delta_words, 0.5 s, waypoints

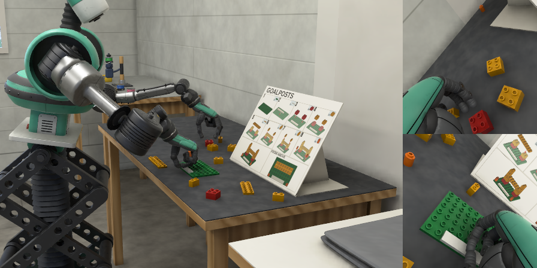R -53 493 1585, 2 100 0, 92 -2 39, 0, tips 18 40 105, 21 50 105, 6 44 65, -10 42 58, -22 41 53. L 29 453 1925, 0 100 0, -100 0 -5, 39, tips 15 -20 124, 24 -74 125, 6 -74 125, -10 -40 67, -21 -39 60. Base. Camera 499, 0 23 97, 100 0 0

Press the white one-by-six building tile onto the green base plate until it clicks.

R right 1 away 1t501506499i500496499m500501497r500501499l500500497 L right 1 down 1 away 1 tipaway 0 close 1t500500500i500500500m500501500r500500500l500500500 B500500500
